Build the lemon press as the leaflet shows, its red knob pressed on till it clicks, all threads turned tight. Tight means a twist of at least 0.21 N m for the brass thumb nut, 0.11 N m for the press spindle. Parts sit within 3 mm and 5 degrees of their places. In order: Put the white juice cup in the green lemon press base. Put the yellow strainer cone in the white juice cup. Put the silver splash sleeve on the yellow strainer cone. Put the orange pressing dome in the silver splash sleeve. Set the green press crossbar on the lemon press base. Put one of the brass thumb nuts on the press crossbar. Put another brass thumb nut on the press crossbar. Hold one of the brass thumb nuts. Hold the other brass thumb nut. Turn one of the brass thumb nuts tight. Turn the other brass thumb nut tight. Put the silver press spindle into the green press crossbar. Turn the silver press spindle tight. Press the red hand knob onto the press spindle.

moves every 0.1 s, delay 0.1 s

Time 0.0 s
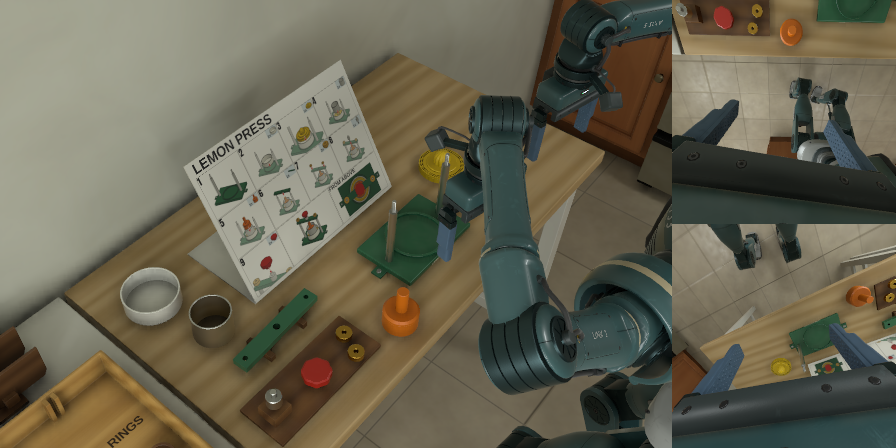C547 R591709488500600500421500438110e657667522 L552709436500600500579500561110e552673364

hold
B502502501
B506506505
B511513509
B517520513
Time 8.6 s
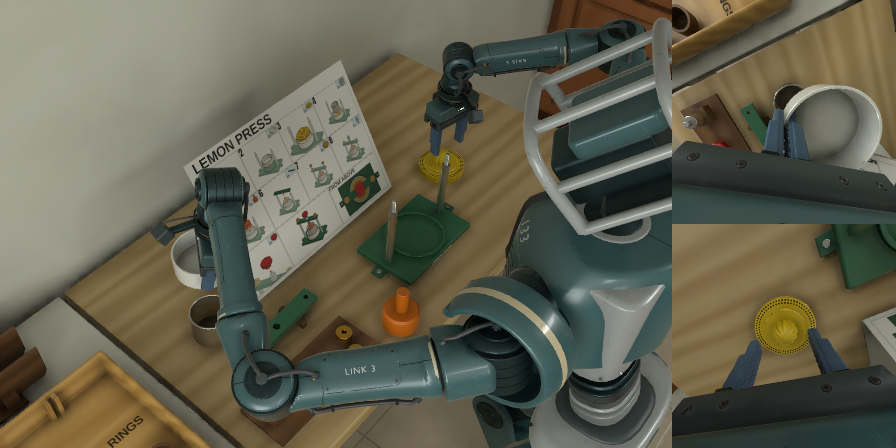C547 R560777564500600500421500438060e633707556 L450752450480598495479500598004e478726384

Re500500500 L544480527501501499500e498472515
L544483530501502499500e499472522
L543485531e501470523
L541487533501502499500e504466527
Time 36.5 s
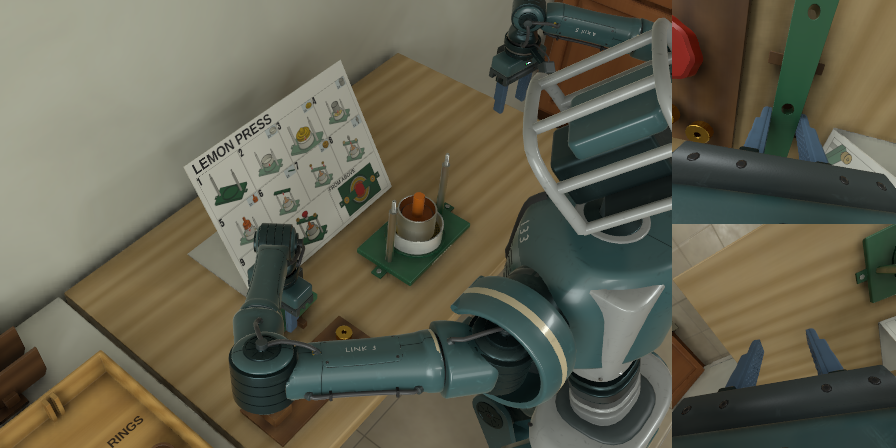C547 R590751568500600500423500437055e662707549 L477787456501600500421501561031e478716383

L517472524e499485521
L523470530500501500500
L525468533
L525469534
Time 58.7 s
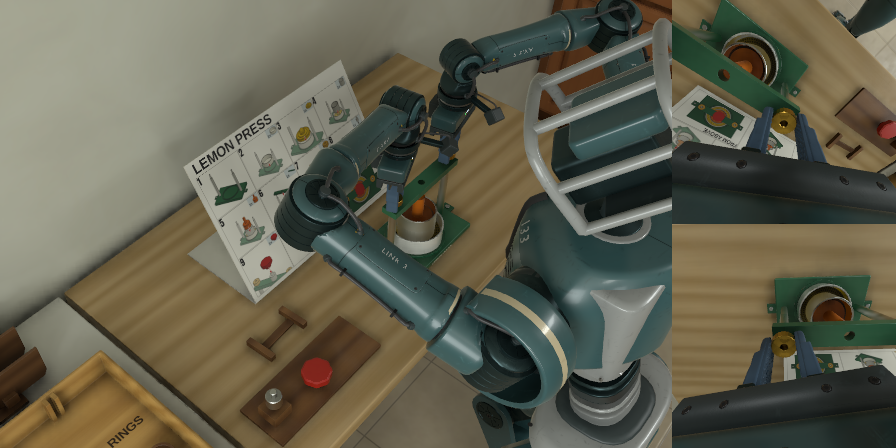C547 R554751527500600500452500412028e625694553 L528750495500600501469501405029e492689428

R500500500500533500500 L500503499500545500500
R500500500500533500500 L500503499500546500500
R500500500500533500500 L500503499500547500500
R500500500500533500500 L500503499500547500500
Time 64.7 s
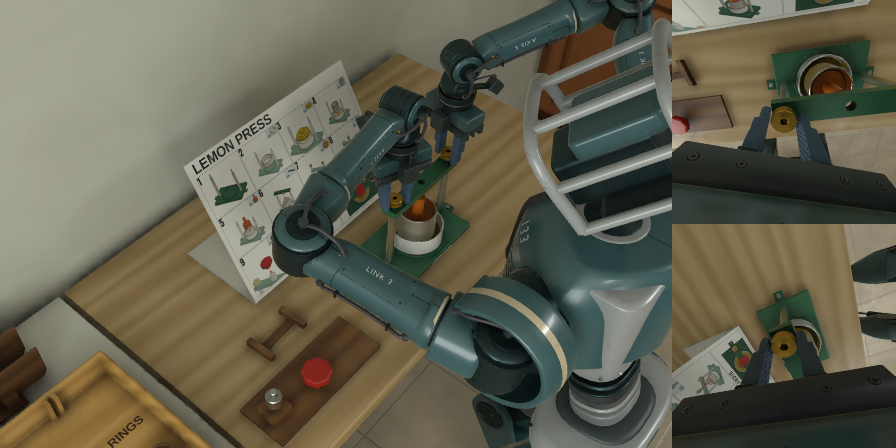C547 R554751527500600500564500423031e625677545 L528750494500600499587501548034e489706431

R500500501500447500500 L500500501500447500500e500492498
R500500500500445500500 L500500500500446500500
R500500500500445500500 L500499500500446500500
R500500500500446500500e501508504 L500500500500445500500
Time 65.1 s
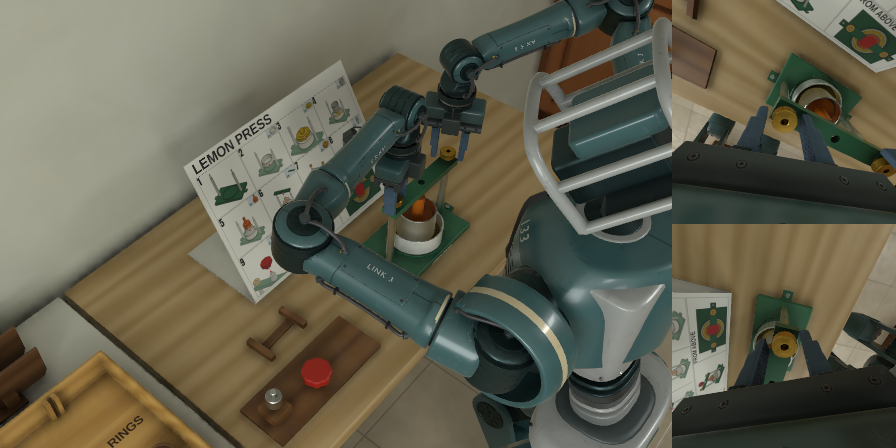C547 R554751527500600500599500488041e625681548 L528750494500600499532501595041e489703431

R500500500500446500500 L500500501500445500500
R500500500500445500500 L500500500500445499500
R500500500500445500500 L500500500500445499500e501490497
R500500500500446500500 L500500500500445500500
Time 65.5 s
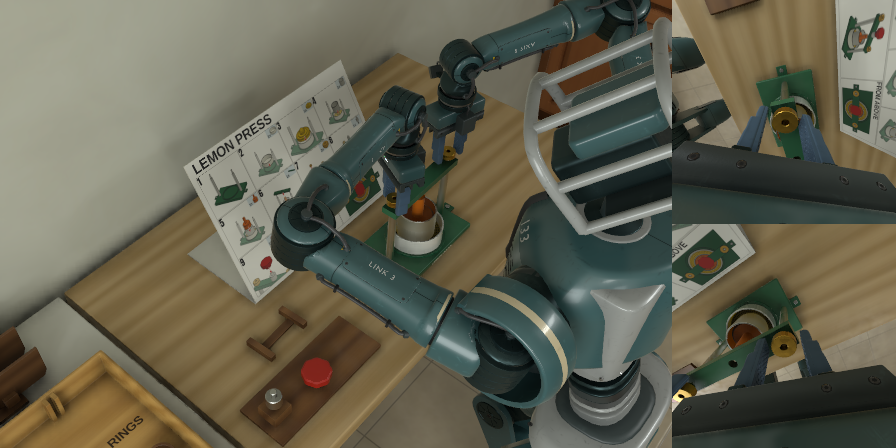C547 R554751527500600500576500565041e625686550 L528750494500600500452500587041e489701430

R500500500500445500500e502506503 L500499500499446500500
R500500500500445500500 L500500500499446500500
R500500500500445500500 L500500500500445500500
R500501500500446500500e500508503 L500500500500445500500
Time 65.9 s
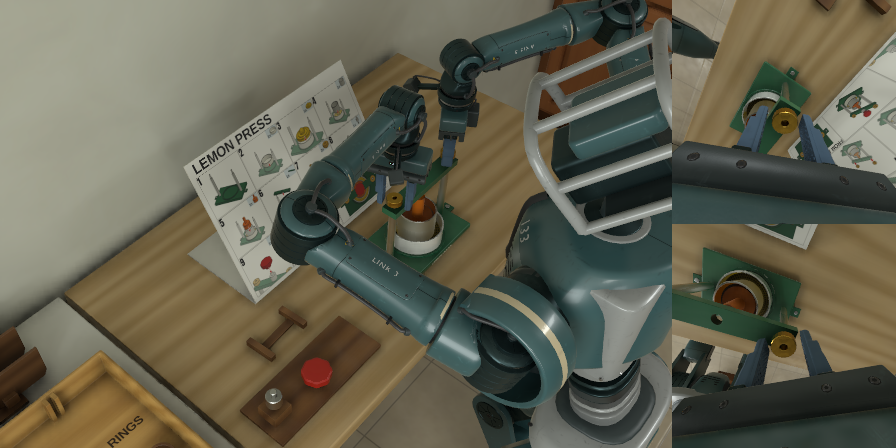C547 R554751527500600500504500600041e625689551 L528750494500600500403500524041e490697429

R500500500500446500500 L499500500500446500500
R500500500500445500500e500505502 L500500500500446500500
R500500500500445500500 L500500500500445499500
R501500499500445500500 L500500500500445499500
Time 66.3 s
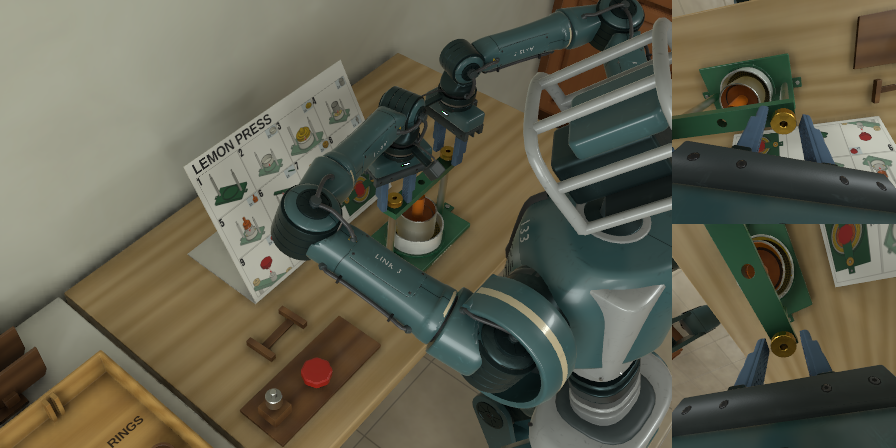C547 R554751527500600500438500578041e625692553 L528750494500600500411500454041e491693429

R500500500500445500500 L500500500500445500500e505487499
R500500500500446500500e499504501 L500500500499446500500
R500500500500446499500 L500500500499446499500
R500501500500448499500 L500500500500448500500
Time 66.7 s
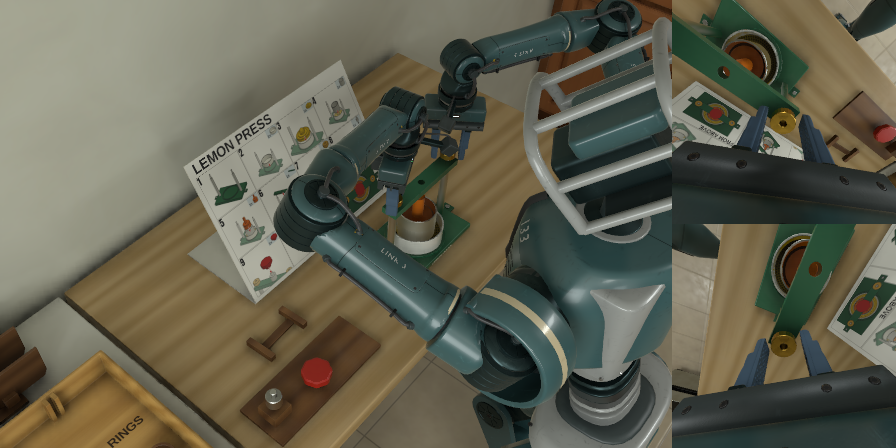C547 R554751527500600500400500497041e625695553 L528750494500600500483500401041e492688428

R500501500500460500500 L500499500500460500500
R500500500500475500473 L500499500500475500473
R500499500500487500500 L500500500500487500500
R500500500500498500500 L500501500500498500500
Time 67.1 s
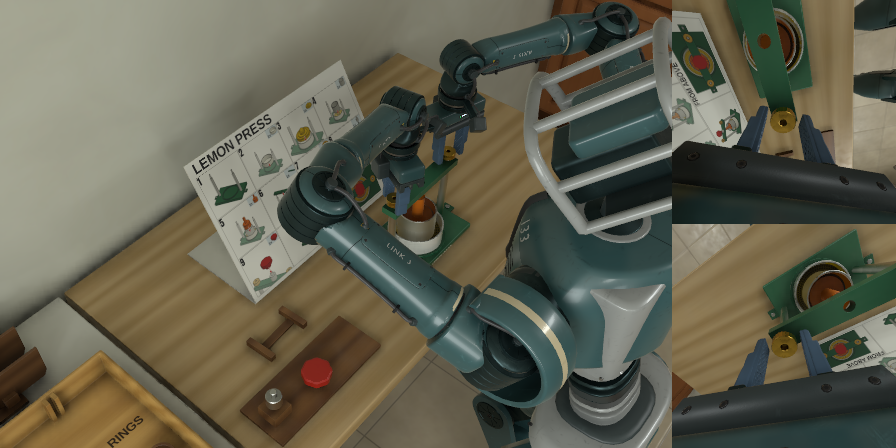C547 R554751527500600500419500441040e625697554 L528750494499600500542501409038e494685428

R500500500500518500500e500494498 L500500500500521500500
R500500500500537500500 L500501499500544500500
R500500500500546500500 L500501499500554500500
R500500500500548500500 L500501499500555500500
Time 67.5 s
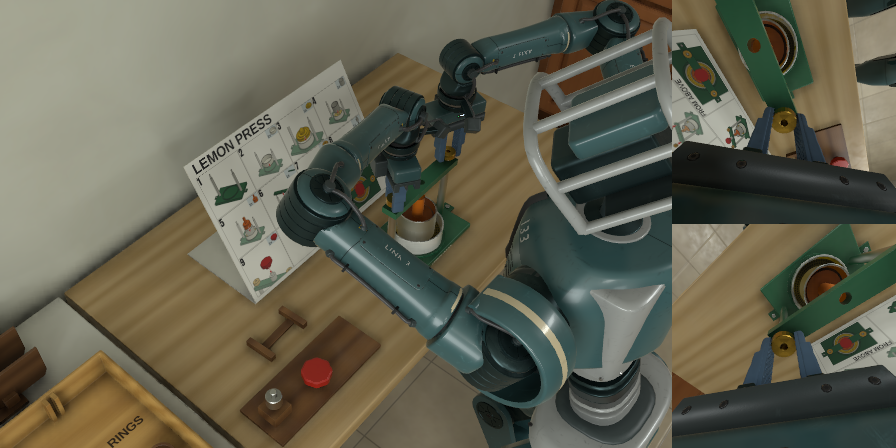C547 R554751527500600500408500462027e625696554 L528750495500600501515501401027e493687428

R500500500500548500500e501493498 L500501499500556500500
R500500500500547500500 L500501499500556501500
R500500500500547500500 L501501499500556501500
R500500500500548500500 L501501499501556500500
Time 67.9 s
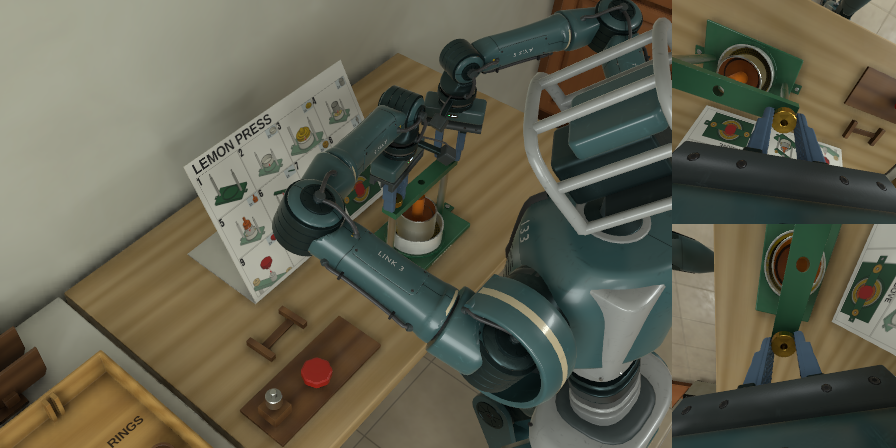C547 R554751527500600500405500532027e625694553 L528750495500600500438500422027e491692429

R500500500500548500500e500493498 L501501499501556500500e498507500
R500500500500547500500 L501501499501556500500
R500500500500547500500 L501501499500556500500
R500500500500548500500e500493497 L501501499500556500500
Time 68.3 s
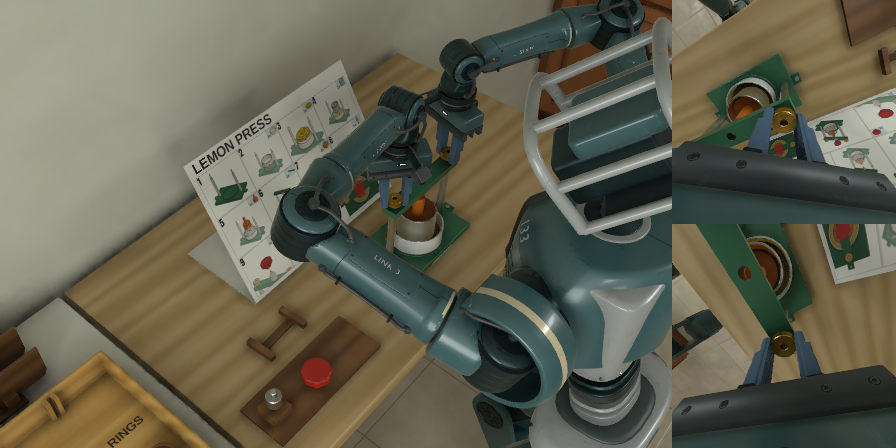C547 R554751527500600500449500586027e625691552 L528750495500600500400500492027e490696429

R500500500500548500500 L501501499501556500500
R500500500500547500500 L501501499501556500500
R500500500500547500500e500492497 L501501499501556500500
R500500500500548500500 L501501499501556500500
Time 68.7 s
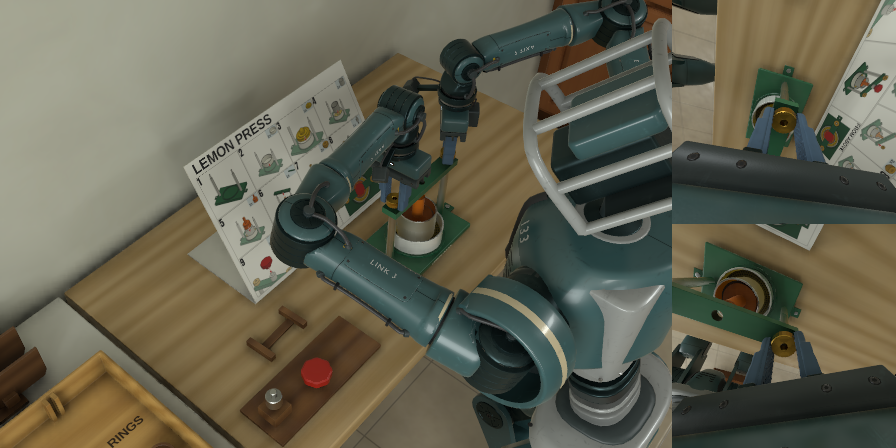C547 R554751527500600500518500598027e626689551 L527750495501600500427501568027e489700430

R500500500500548500500 L501501499501556500500
R500500500500547500500 L501501499501556500500
R500500500500547500500e500491496 L501501499501556500500
R500500500500548500500 L501501499501556500500
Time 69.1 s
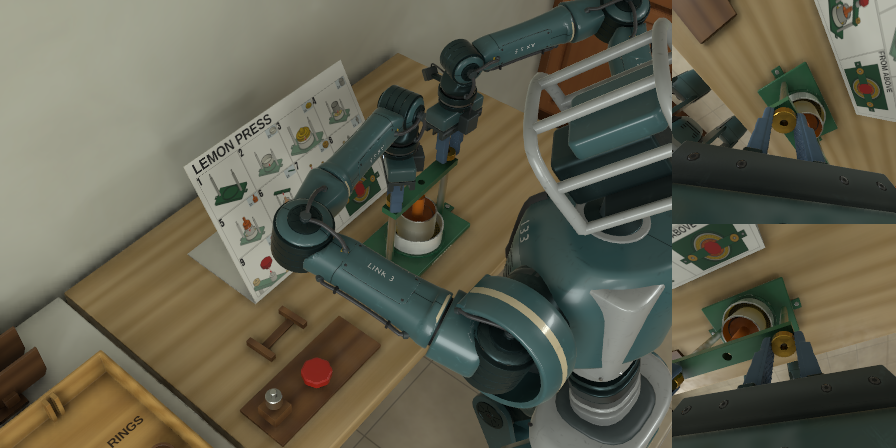C547 R554751527500600500578500562027e626686550 L527750495500600499501501600027e489703430

R500500500500548500500 L501501499501556500500
R500500500500547500500 L501501499501556500500
R500500500500547500500e499490495 L501501499501557500500
R500500500500547500500 L501501499501557500500
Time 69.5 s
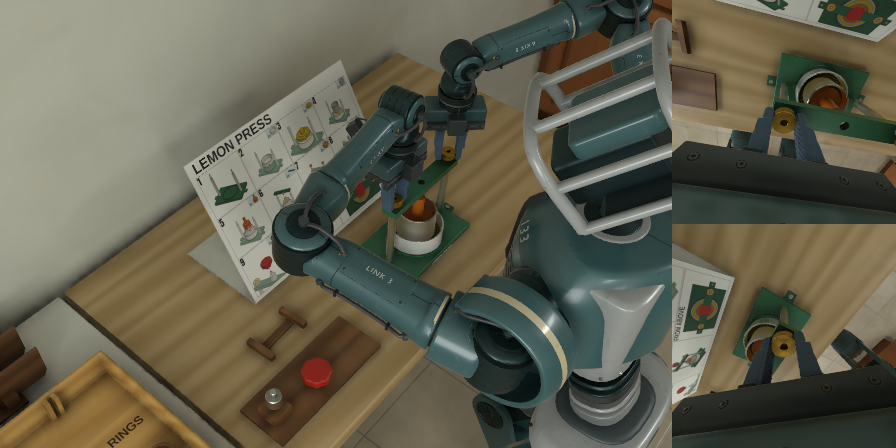C547 R554752527500600500600500496027e625682548 L527750495500600499574501567027e489706431

R500500500500548500500 L501501499501556500500
R500500500500546500500 L501501499500553500500
R500500500500535500500 L501501499500541500500
R500500500500523500500e499493496 L501501499500526500500
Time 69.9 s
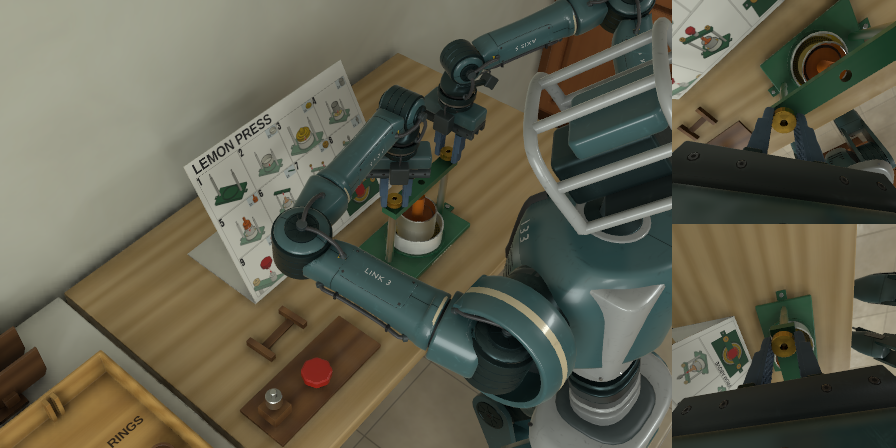C547 R554752527500600500573500432027e625678546 L527750495499600500600500492027e489708432

R500500500500512500500 L501501499500513500500
hold
hold
R500500500500499500514 L501501499500499500514
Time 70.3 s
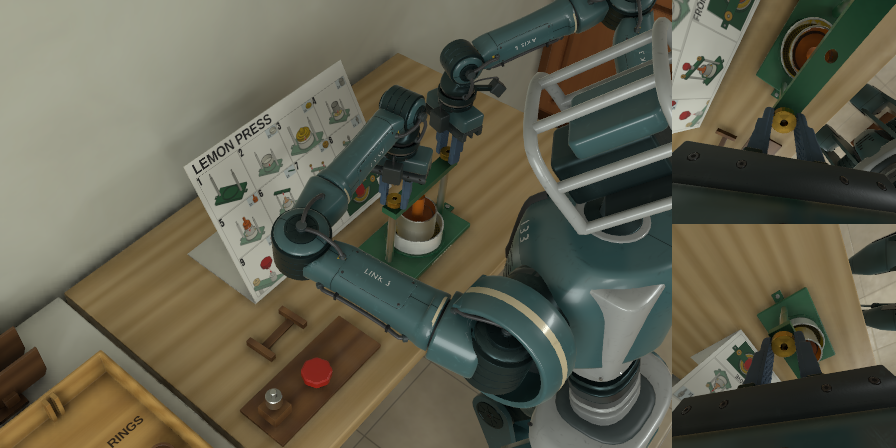C547 R554752527500600500557500418027e625676545 L527750495499600500595500469027e489709432

R500500500500495500500 L501501499500495500500
R500500500500479500500 L500500499500476500500
R500500500500462500500 L499500500500457500500e499494497
R500500500500455500500 L500500500500448500500
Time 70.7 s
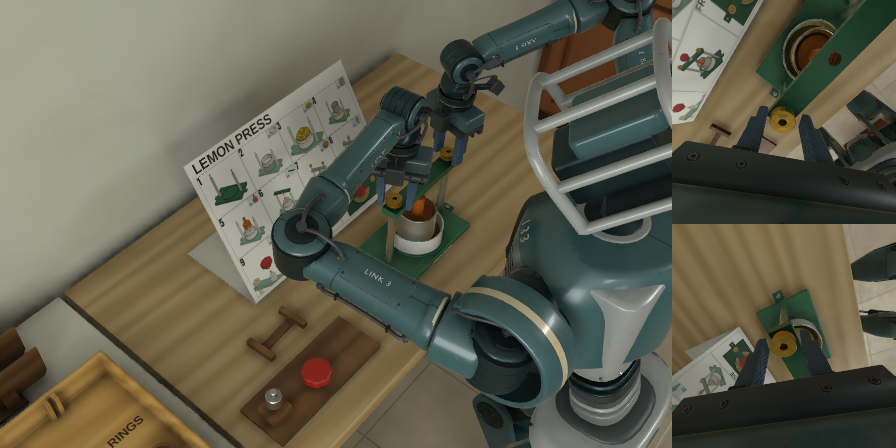C547 R554752527500600500568500426041e625677546 L528751494500600499599500484041e489709432

R500500500500454500500 L500500500500446500500
R500500500500454500500 L500500500500445500500
R500501500500454500500e501507503 L500500500500445500500
R500501500500454500500 L500500500500446499500e500493498
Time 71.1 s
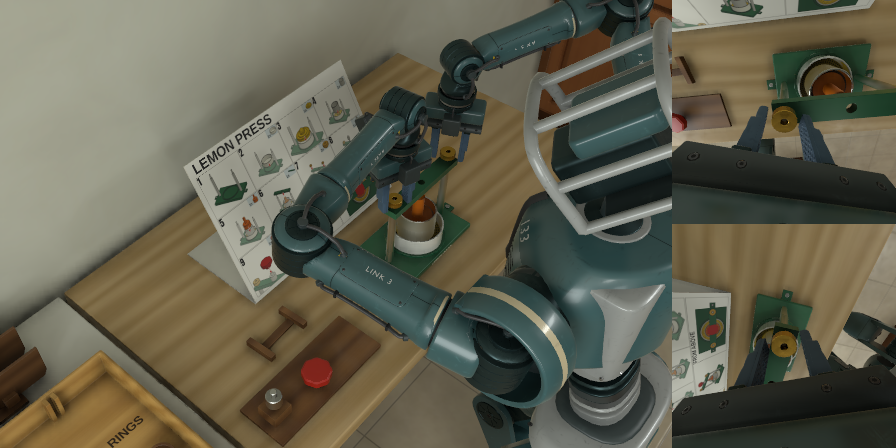C547 R554751527500600500599500486041e625682548 L528751494500600500580501560041e489706431

R500500500500454500500 L500500500500446499500
R500500500500454500500 L500499500500446500500
R500500500500454500500 L500500500500446500500
R500500500500454500500 L500500500500446500500
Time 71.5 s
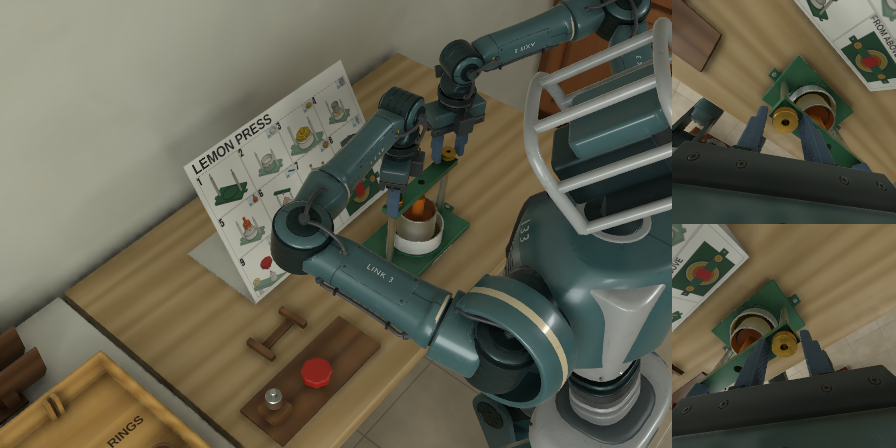C547 R554752527500600500585500553041e625685550 L528751494500600500511500599041e489703430

R500500500500454500500e501505502 L500500500499446499500
R500500500500454500500 L500500500499446499500e502491499
R500500500500454500500 L500500500500445500500
R500500500500454500500 L500499500500445500500
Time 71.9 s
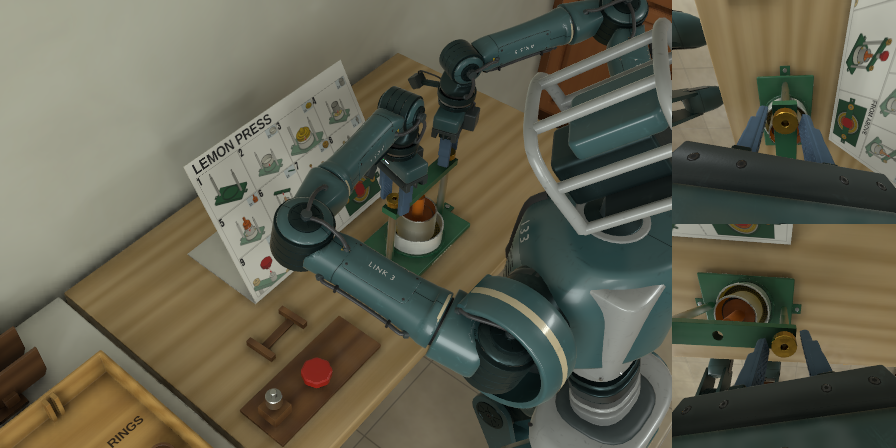C547 R554752527500600500532500595041e625688551 L528751494501600500435501576041e489701430

R500500500500453500500 L500500500500446500500
R500500500500453500500e501504502 L500500501500446500500
R501500500500454500500 L500500500499446500500
R500500500500454500500 L500500500499446499500
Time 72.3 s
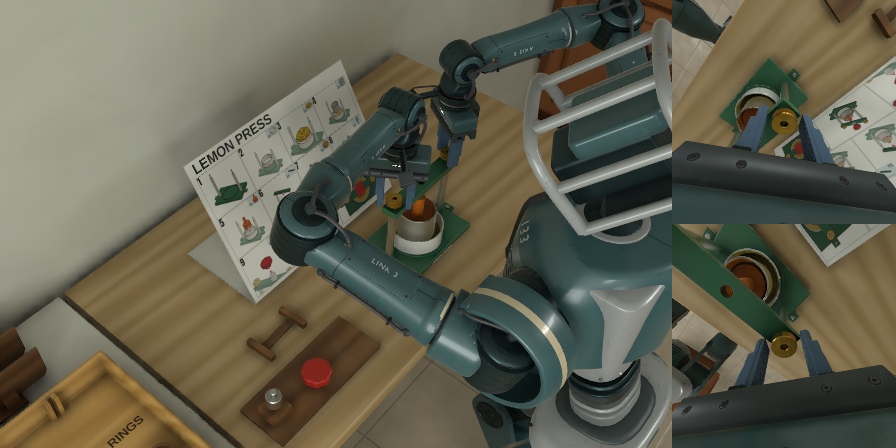C547 R554752527500600500463500593041e625691552 L528751494500600500400500505041e490697429

R500501500500454500500 L500500500500446500500e503488498
R500500500500454500500 L500500500500446500500
R500500500500454500500e500503501 L500500500500446500500
R500500500500454500500 L500500500500445500500
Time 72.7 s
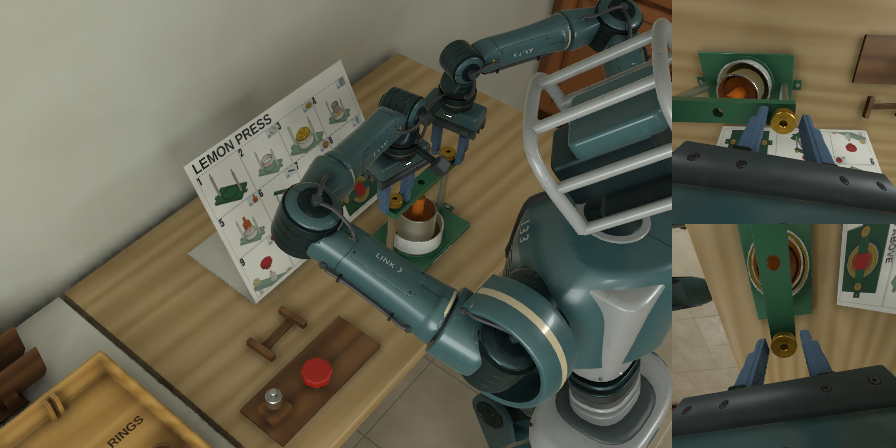C547 R554752527500600500412500547041e625694553 L528751494500600500428500431041e491692429

R500500500500454500500 L500500500500445500500
R500500500500454500500 L500500500500446499500
R500500500500456499500e499503501 L500500500499449499500
R500500500500465500500 L499500500499461500500
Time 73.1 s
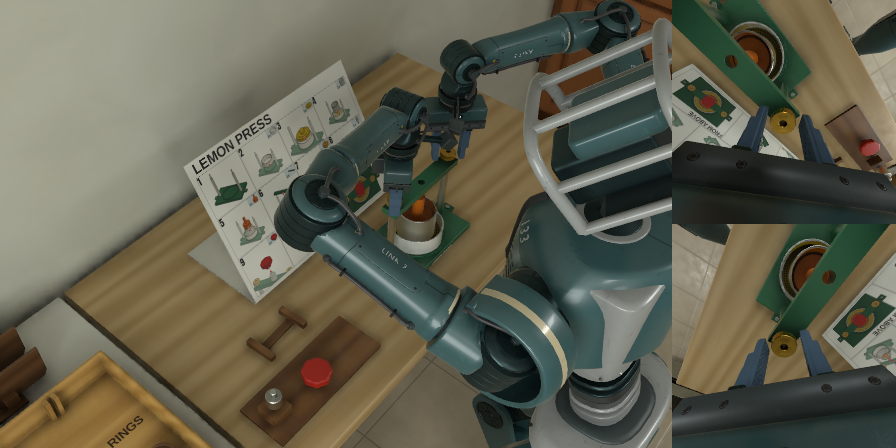C547 R554752527500600500402500480041e625696554 L528751494500600501502501400041e492688428

R500500500500477500473 L500499500500475500473
R500500500500487500500 L500500500500487500500
R500500500500498500500 L500500500500498500500
R500500500500522500500 L500500500500521500500
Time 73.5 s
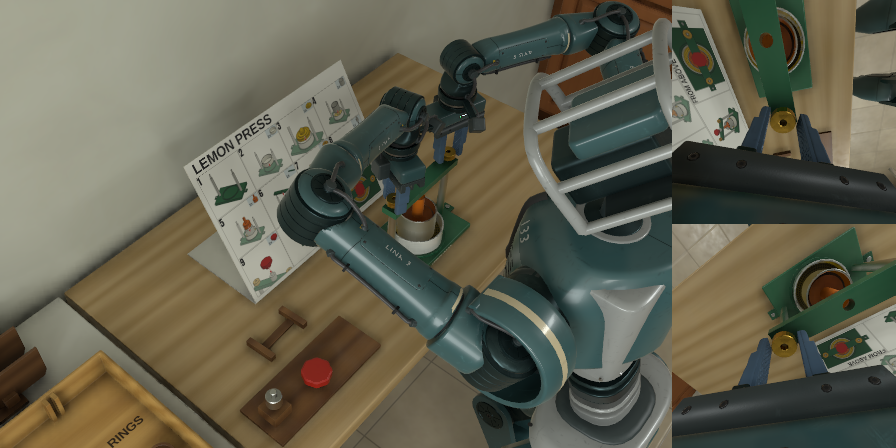C547 R554752527500600500417500444030e625697554 L528751494500600500543500410030e494686428

R500500500500544500500e500493498 L501500499500544500500
R500500500500553500500 L501500499500554500500
R500500500500555500500 L501500499500556500500
R500500500500555500500 L501500499500557500500e496508499
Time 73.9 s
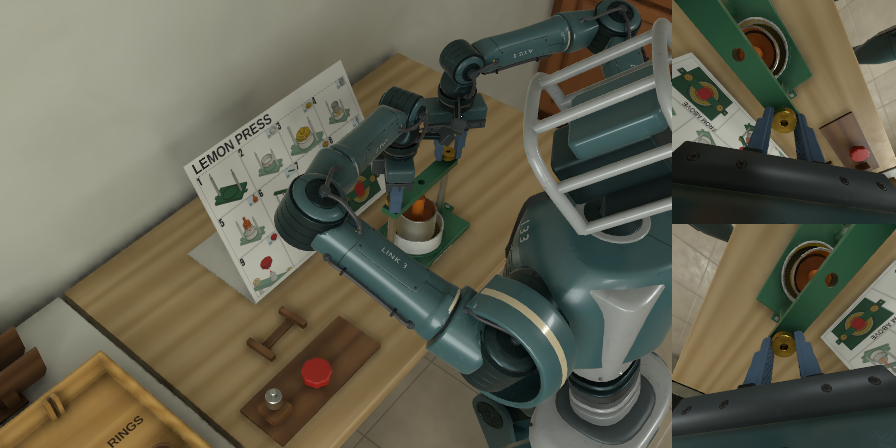C547 R554752527500600500400500494027e625695553 L528751495500600500493500400027e492689428

R500500500500555500500 L501500499501557500500
R500500500500555500500e502492498 L501500499501556500500
R500500500500556500500 L501500499501556500500
R500500500500556500500 L501500499501557500500
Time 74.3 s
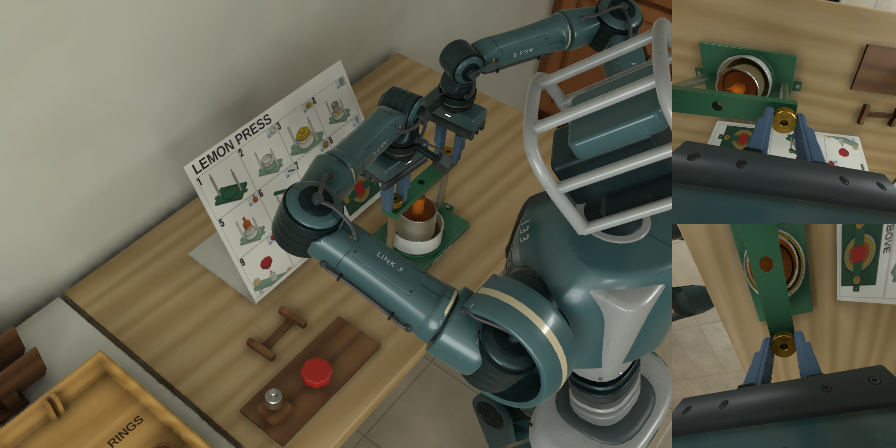C547 R554752527500600500428500569027e625693553 L528751495500600500421500438027e491693429

R500500500500555500500e501492497 L501500499501557500500
R500500500500555500500 L501500499501556500500
R500500500500555500500 L501500499501556500500
R500500500500555500500e500491497 L501500499500557500500
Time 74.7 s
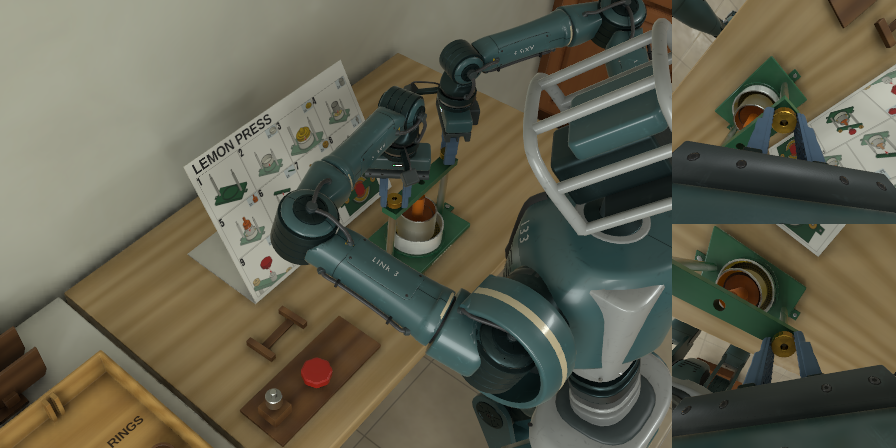C547 R554752527500600500503500600027e625689551 L527751495500600500401500517027e490698430

R500500500500555500500 L501500499500557500500
R500500500500555500500 L501500499501556500500
R500500500500555500500e500491496 L501500499501556500500
R500500500500556500500 L501500499501557500500
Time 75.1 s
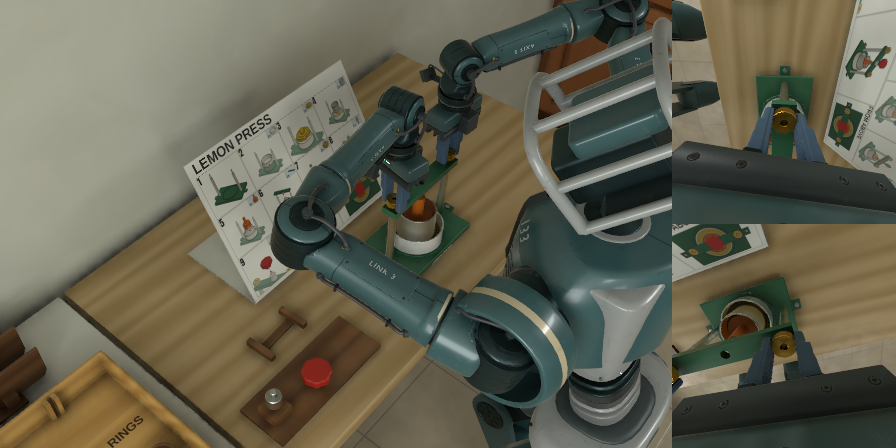C547 R554752527500600500576500565027e625686550 L527751495500600500446500584027e489701430

R500500500500556500500 L501500499501557500500
R500500500500555500500e500489495 L501500499501556500500
R500500500500555500500 L501500499501556500500
R500500500500555500500 L501500499501557500500
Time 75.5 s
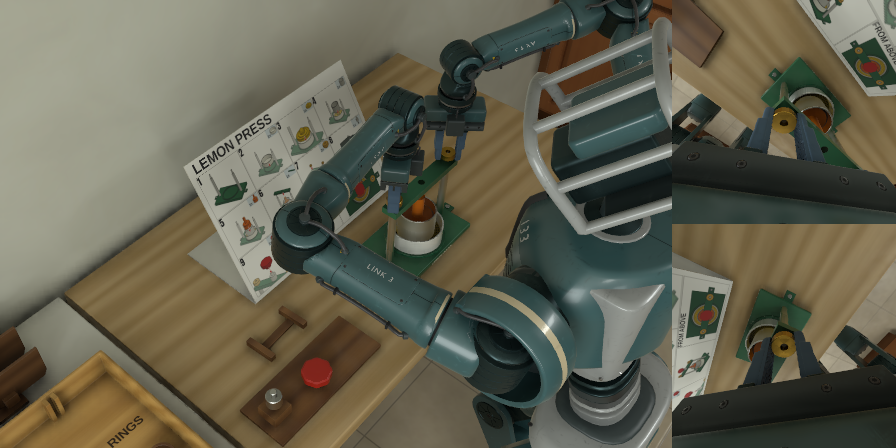C547 R554752527500600500599500488027e625682548 L527751495500600499526501597027e489704431

R500500500500553500500 L501500499501554500500
R500500500500540500500 L501500499501541500500
R500500500500525500500e499493495 L501500499500526500500
R500500500500512500500 L501500499500514500500
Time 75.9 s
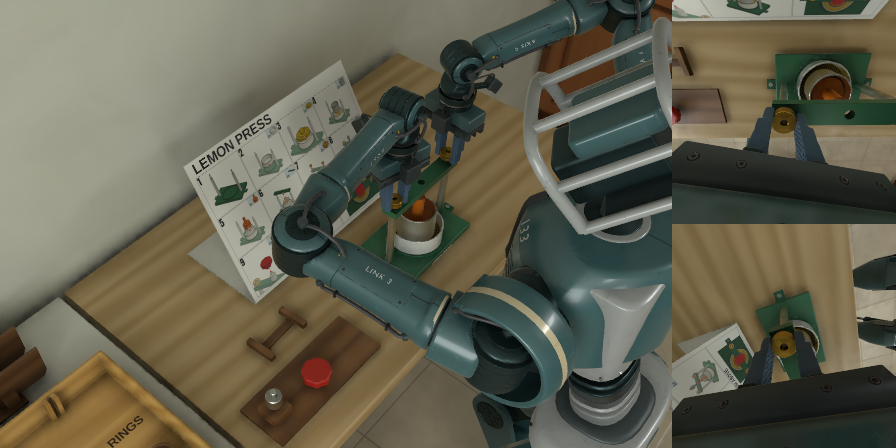C547 R554752527500600500565500424027e625678546 L527751495499600500584501554027e489707431

hold
hold
R500500500500499500514 L501500499500499500514
R500500500500494500500 L501500499500495499500
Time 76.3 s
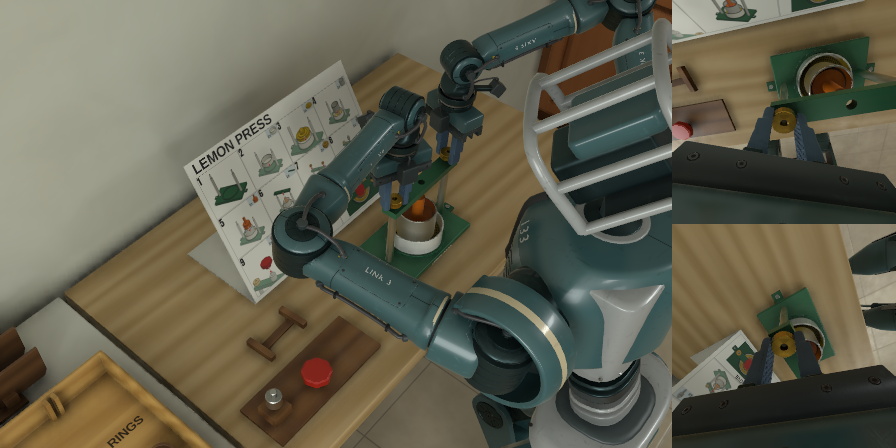C547 R554752527500600500557500418027e625677545 L527751495499600500590501544027e489707431

R500500500500475500500 L500500499500476500500e500496499
R500500500500456500500 L499500500500456500500
R500500500500447500500 L500500500500447500500
R500500500500445500500 L500500500500446500500
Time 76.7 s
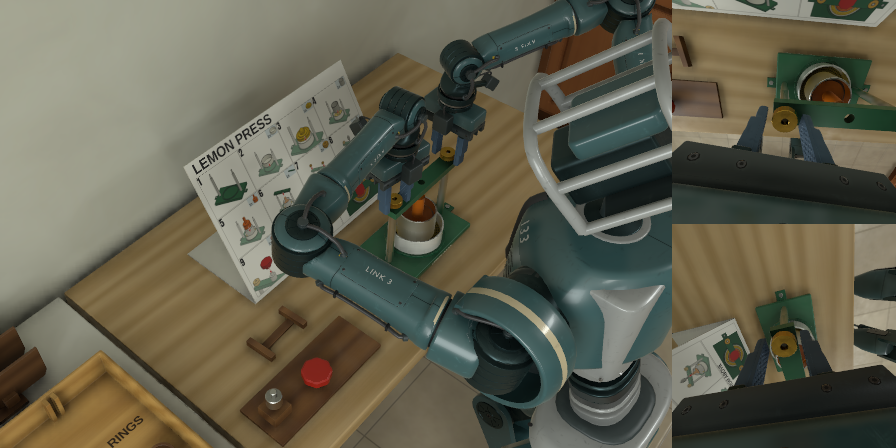C547 R554752527500600500582500443041e625679547 L528751494500600500569500572041e489706431

R500500500500445500500e501508504 L500500500500446500500e500491499
R500500500500446500500 L500500500500445499500
R500500500500446500500 L500500500500445499500
R500501500500445500500 L500500500499445500500
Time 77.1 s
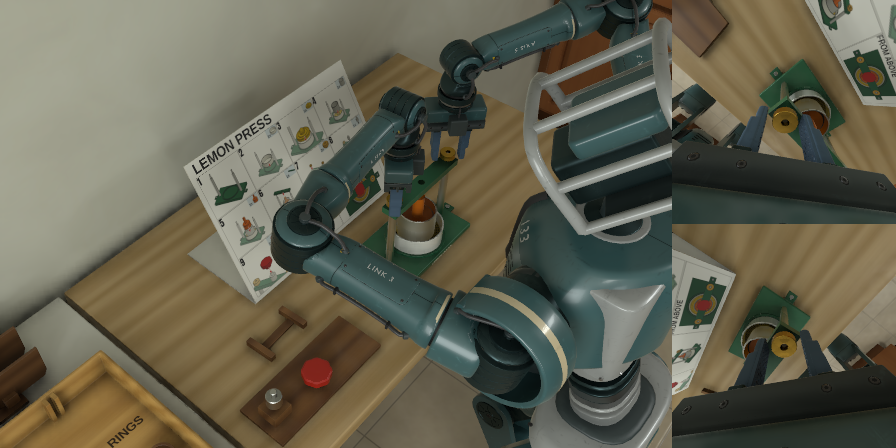C547 R554752527500600500599500511041e625684549 L528751494500600500505500600041e489703430

R500500500500445500500e501506503 L500500501499445500500
R500500500500446500500 L501500500500446500500
R500500500500446500500 L500500500500446500500e501490497
R500500500500445500500 L500500500500445500500
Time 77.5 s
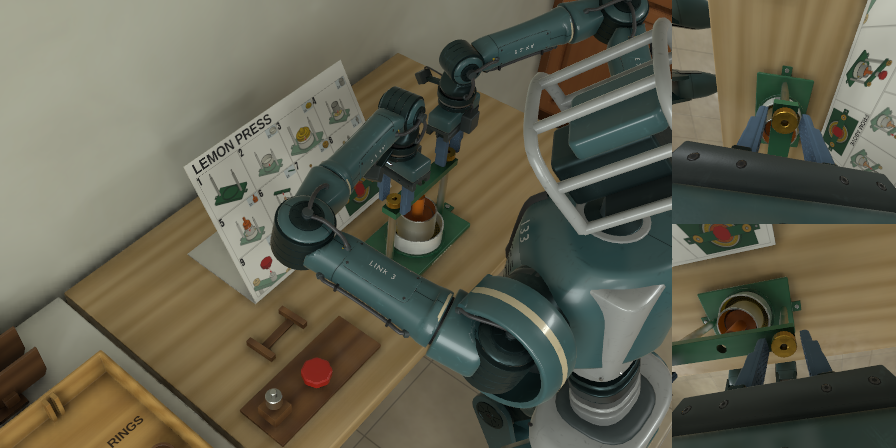C547 R554752527500600500551500586041e625687551 L528751494500600500423500564041e489700430

R500500500500445500500 L500500500500445500500
R500500500500445500500e501506503 L500500500500446500500
R500500500500445500500 L500500500500446499500
R500500500500446500500 L500499500500445499500
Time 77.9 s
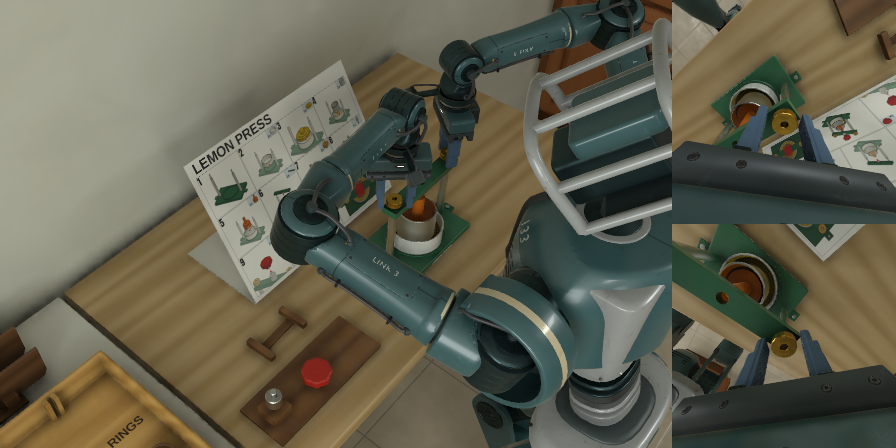C547 R554752527500600500471500596041e625691552 L528751494500600500401500487041e490696429

R500501500499446500500e501506502 L500500500499445500500
R500500500500445500500 L500500500499445500500
R501500500500445500500 L500500500500445500500e504487498
R500500500500445500500 L500500500500446500500
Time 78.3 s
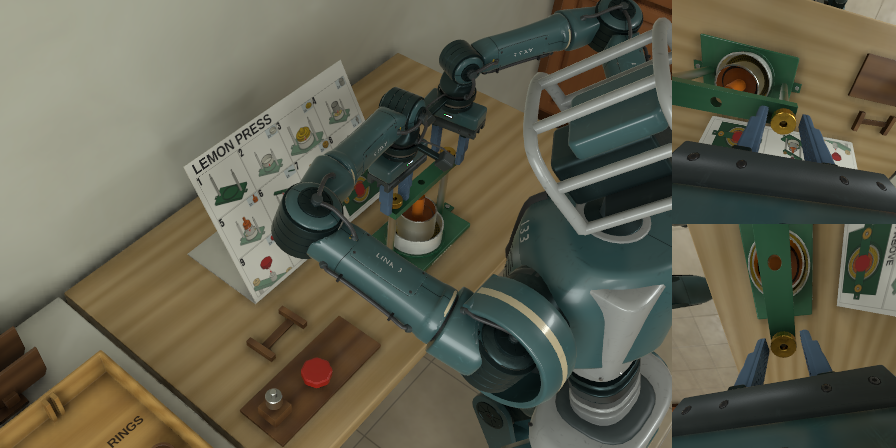C547 R554752527500600500415500553041e625694553 L528751494500600500435500424041e491693429

R500500500500445500500 L500500500500446500500
R500500500500448500500e499504501 L499500500500448499500
R500500500500461500500 L499500500500460499500
R500500500500475500473 L500499500500475500473
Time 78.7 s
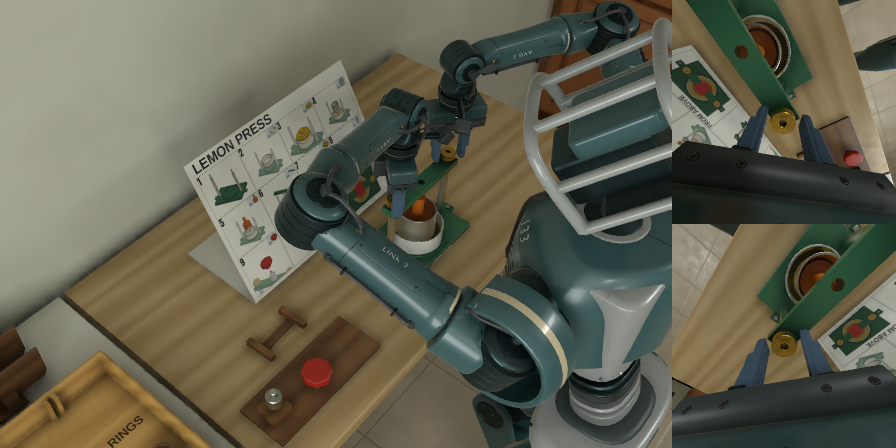C547 R554752527500600500403500474041e625697554 L528751494500600501510501401041e493688428

R500501500500487500500 L501500500499487500500
R500500500500498500500 L500500500499498500500
R500500500500521500500 L499500500500521500500
R500499500500544500500e500493498 L500500499501544500500
